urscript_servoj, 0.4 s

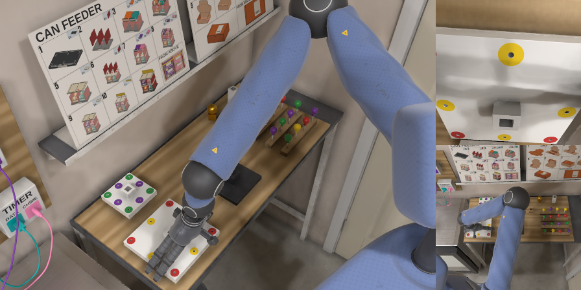R joints 119 -9 -118 121 -51 -6 96, 518 237 36, 24 13 -96, -51 86 -1, 152, tips 0 -114 161, 15 114 163, -15 113 164. Torso joints 678. Base. Camera -127 400 1091, 65 -27 -71, -38 -93 1
servoj([2.0810, -0.1646, -2.0528, 2.1096, -0.8836, -0.1039, 1.6772])
rq_move(0)
set_thumb([0.000, -0.114, 0.161])
set_index([0.015, 0.114, 0.163])
set_middle([-0.015, 0.113, 0.164])
set_torso([0.678])
set_base([0.000, 0.000, 0.0000])

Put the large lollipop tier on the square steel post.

servoj([2.0793, -0.1669, -2.0531, 2.1076, -0.8837, -0.1043, 1.6775])
set_thumb([0.000, -0.117, 0.160])
set_index([0.015, 0.116, 0.162])
set_middle([-0.015, 0.115, 0.162])
set_base([0.000, 0.000, -0.0001])
